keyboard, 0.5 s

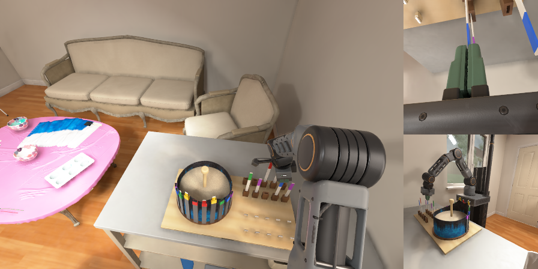R 334 639 450, 31 95 -5, 17 -1 99, 1. Base. Camera 1574, 0 66 75, 100 0 0

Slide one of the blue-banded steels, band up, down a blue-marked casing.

> a6 r79 e3 x1
